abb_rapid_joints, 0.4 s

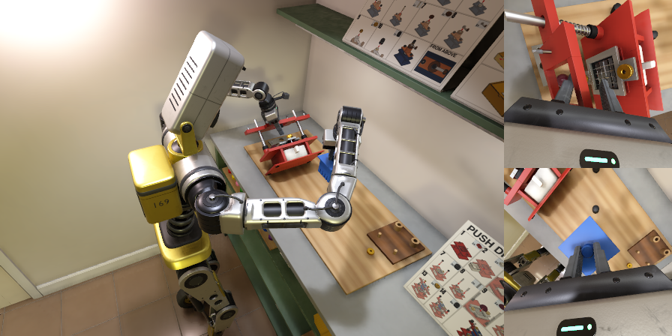R joints 91 30 -66 83 90 -96 -6, 523 -101 306, 16 27 -95, 86 -50 0, 21. L joints 88 64 -87 104 82 -65 17, 519 275 187, 42 -19 -89, -41 -91 0, 44. Torso joints 477. Base. Camera -76 -742 987, 30 68 -66, 91 -41 0
T_ROB_R: MoveAbsJ [91.4,30.0,-66.0,83.1,90.5,-96.4,-6.2], vmax, fine, tool0;
T_ROB_R: g_MoveTo 21.1;
T_ROB_L: MoveAbsJ [88.0,64.2,-87.1,103.7,82.0,-64.9,16.6], vmax, fine, tool0;
T_ROB_L: g_MoveTo 44.2;
Set_torso [476.8];
Set_base [0.0,0.0,0.0];

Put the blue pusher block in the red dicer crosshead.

T_ROB_R: MoveAbsJ [89.4,41.6,-65.2,86.6,93.0,-96.7,-13.8], vmax, fine, tool0;
T_ROB_R: g_MoveTo 11.4;
T_ROB_L: MoveAbsJ [92.4,55.1,-88.0,97.0,82.9,-78.5,30.6], vmax, fine, tool0;
T_ROB_L: g_MoveTo 43.7;
Set_torso [477.7];
